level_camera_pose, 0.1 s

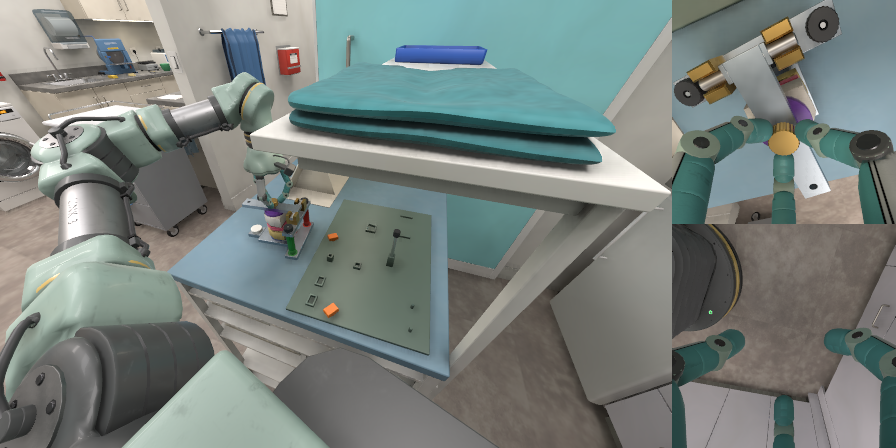R 482 426 -159, 0 100 0, 81 0 -59, 70, tips 0 -43 147, 38 22 147, -37 21 147. L -169 342 506, 0 100 0, -14 0 -99, 22, tips 0 19 147, 17 -9 146, -17 -10 147. Base. Head 34 40. Camera 483, 0 65 76, 100 0 0
R621607210500600500581500441070t500500500i500500500m500500500 L458585377500600500486500401022t500500500i500500500m500500500 B500500500 E500500

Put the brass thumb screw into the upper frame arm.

Ri499500499 L458586376500600500486500401027t500503500i502498500m497499500
